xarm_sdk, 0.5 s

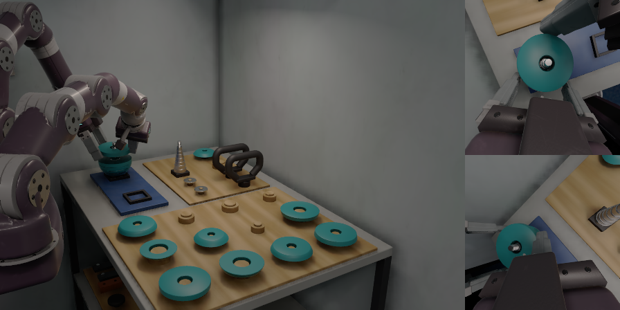R 457 381 110, 16 59 -79, 85 -49 -20, 0. L 367 427 101, 35 -20 -92, -49 -87 0, 87. Base. Camera 24 -967 579, 48 81 -33, 86 -51 1
right.set_servo_cartesian([456.6, 381.2, 110.3, -165.8, -35.3, 51.5])
right.set_gripper_position(0)
left.set_servo_cartesian([367.0, 427.0, 101.3, 179.8, -23.4, -29.0])
left.set_gripper_position(784)
base.move(0.0, 0.0, 0.0)

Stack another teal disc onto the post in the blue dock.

right.set_servo_cartesian([451.1, 384.2, 88.4, -164.8, -35.3, 51.4])
left.set_servo_cartesian([368.8, 423.4, 78.9, 179.9, -23.9, -29.4])
left.set_gripper_position(757)
